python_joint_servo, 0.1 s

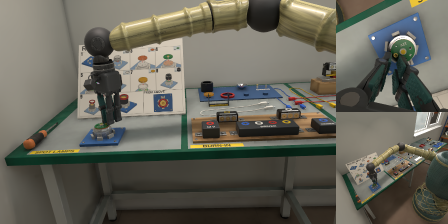R joints 108 1 72 67 114 82 -41, 826 203 66, -1 0 -100, 98 22 0, 14. Torso joints 398. Base. Camera 62 479 367, 79 -51 -35, -56 -82 -7
arm.servo_j([1.893, 0.024, 1.258, 1.174, 1.994, 1.431, -0.723])
arm.gripper.move(0.014)
torso.move(0.398)
base.move(0.000, 0.000, 0.000)

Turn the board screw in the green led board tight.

arm.servo_j([1.936, 0.019, 1.198, 1.197, 2.056, 1.389, -0.453])
arm.gripper.move(0.008)
torso.move(0.397)
